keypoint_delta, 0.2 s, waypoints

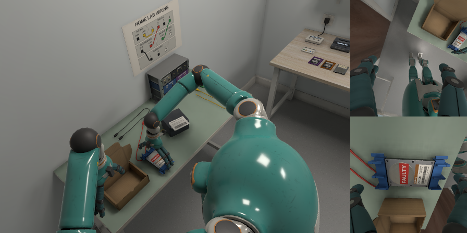R -196 1033 780, -8 99 -10, 80 0 -60, 126, tips 0 -97 130, 12 93 134, -12 94 134. L -271 717 424, 0 100 0, 33 0 95, 126, tips 0 75 145, 12 -74 147, -12 -74 147. Base. Camera 1077, -7 70 71, 100 9 0

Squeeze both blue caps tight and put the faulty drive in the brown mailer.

R500517500500500500500501500t500502503i500494504m500494504 L500500500
